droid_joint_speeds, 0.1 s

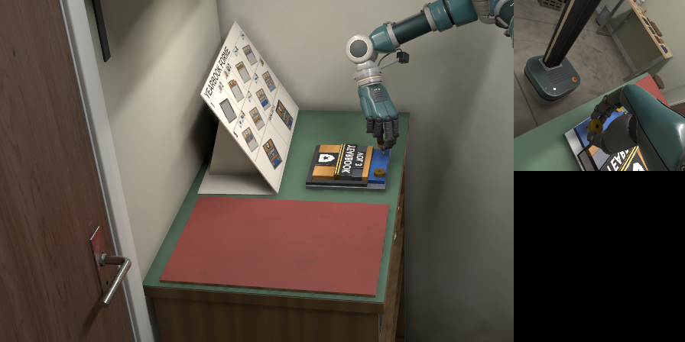R joints 89 85 -112 84 127 -82 -124, 364 -434 56, 6 3 -100, -38 92 0, 18, tips 16 29 125, 24 61 125, 7 62 126, -10 43 56, -22 41 50. Torso joints 735. Base. Camera 476 1349 1096, 9 -85 -52, -99 -6 -9

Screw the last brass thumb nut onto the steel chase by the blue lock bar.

[-0.06, -0.01, -0.01, -0.01, 0.03, 0.09, -0.06, 0.98, 0.000, 0.000, 0.000, 0.000, 0.000, 0.000, 0.000, 0.000, 0.000, 0.000, 0.000, 0.000, 0.000, 0.000, 0.000, 0.000, 0.000, 0.000, 0.00]
